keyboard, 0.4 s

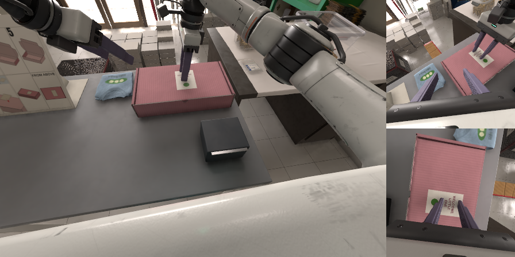R -38 335 490, -18 98 0, -15 -3 99, 45. L -231 225 414, 21 77 60, 94 0 -33, 80. Base. Head -10 56. Camera 1219, 0 83 56, 100 0 0

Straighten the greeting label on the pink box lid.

R> s1 z10
